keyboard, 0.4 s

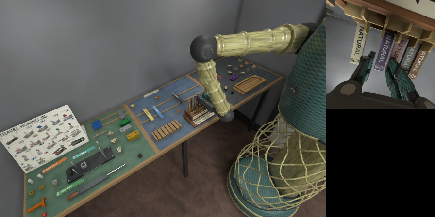R 184 807 889, -53 4 85, -85 0 -53, 38. Base. Camera 954, -8 71 70, 99 11 0

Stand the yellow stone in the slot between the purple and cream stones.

> r14 s23 k2 l1
